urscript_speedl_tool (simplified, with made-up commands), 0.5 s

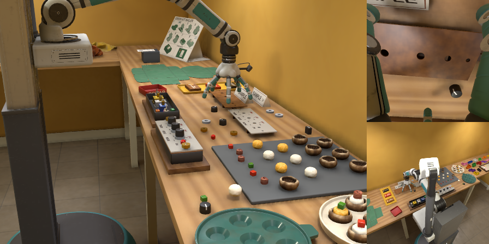R 186 484 1759, -2 100 1, -62 -1 -79, 158, tips 0 -103 138, 98 -32 138, 61 84 139, -61 83 139, -98 -32 138. Base. Camera 528, 0 32 95, 100 1 0

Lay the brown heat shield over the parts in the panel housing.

speedl(in_tool([0.000, 0.000, 0.022, 0.00, 0.00, 0.00]), a=5)
rq_move(0)
set_thumb([0.000, 0.000, 0.000])
set_index([0.000, 0.000, 0.000])
set_middle([0.000, 0.000, 0.000])
set_ring([0.000, 0.000, 0.000])
set_little([0.000, 0.000, 0.000])
set_base([0.000, 0.000, 0.000])
